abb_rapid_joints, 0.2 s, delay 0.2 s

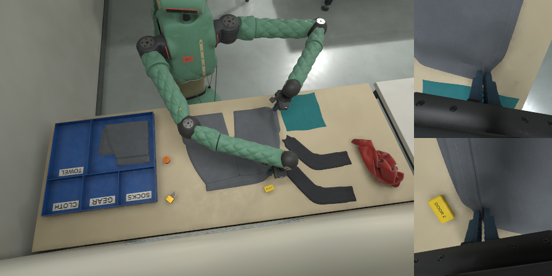R joints 89 -3 -88 51 -96 99 -24, 931 185 42, -3 -15 -99, -98 21 0, 6. L joints 82 76 -80 126 96 -88 -52, 589 373 62, -3 -15 -99, -98 21 0, 4. Torso joints 512. Base. Camera 1088 -214 1237, -36 10 -93, 33 94 -2
T_ROB_R: MoveAbsJ [88.7,-3.4,-87.9,51.2,-96.3,98.7,-23.8], vmax, fine, tool0;
T_ROB_R: g_MoveTo 6.3;
T_ROB_L: MoveAbsJ [82.2,75.8,-79.6,126.2,96.4,-87.8,-51.7], vmax, fine, tool0;
T_ROB_L: g_MoveTo 3.9;
Set_torso [512.1];
Set_base [0.0,0.0,0.0];

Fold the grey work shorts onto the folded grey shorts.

T_ROB_R: MoveAbsJ [90.1,0.3,-85.9,56.2,-94.9,98.9,-22.5], vmax, fine, tool0;
T_ROB_R: g_MoveTo 6.9;
T_ROB_L: MoveAbsJ [85.9,72.1,-76.5,128.0,99.1,-93.9,-45.4], vmax, fine, tool0;
T_ROB_L: g_MoveTo 0.0;
Set_base [-0.1,0.0,0.0];
